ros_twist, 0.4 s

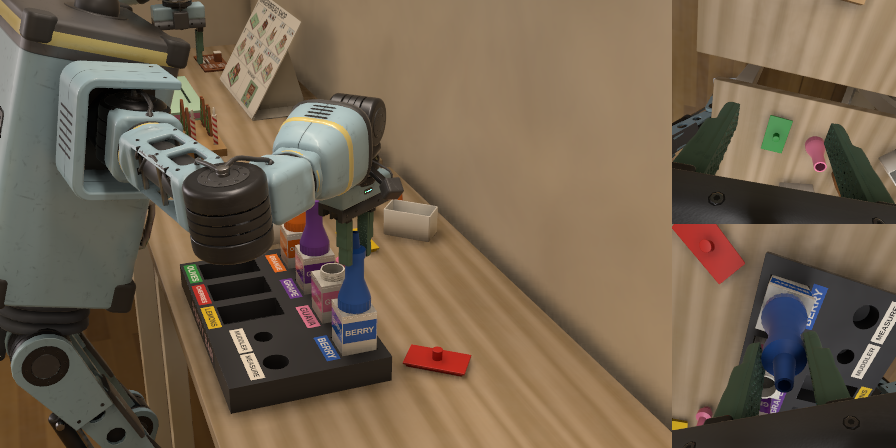R 310 -420 206, 0 0 -100, -94 -35 0, 33. L 349 435 292, 0 0 -100, 99 -17 0, 71. Base. Camera -287 -1472 829, 43 80 -43, 88 -48 -1

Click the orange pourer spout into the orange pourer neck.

right_twist: {linear: {x: -0.001, y: 0.001, z: 0.005}, angular: {x: 0.00, y: 0.00, z: 0.00}}
right_gripper: {position: 0.045}
left_twist: {linear: {x: 0.000, y: 0.000, z: 0.000}, angular: {x: 0.00, y: 0.00, z: 0.00}}
left_gripper: {position: 0.071}
cmd_vel: {linear: {x: 0.000, y: 0.000}, angular: {z: 0.000}}
